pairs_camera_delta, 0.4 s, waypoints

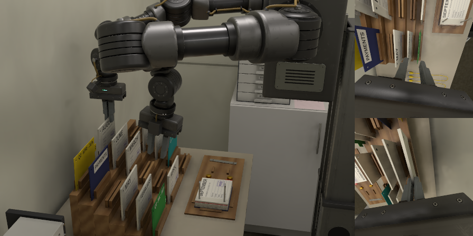R -228 0 1520, 0 92 38, -98 -8 19, 5. L -57 93 1270, -12 87 48, 91 29 -28, 29. Base. Camera 830, 0 -92 -38

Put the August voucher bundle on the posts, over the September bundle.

R: position x=+9 y=-74 z=-32 rotation rx=-1.5 ry=+3.0 rz=-0.8 grip=-5 | L: position x=-2 y=-24 z=+22 rotation rx=+4.1 ry=+5.1 rz=+8.0 grip=+69 | base forward=+0 left=+0 turn_left=+0.0
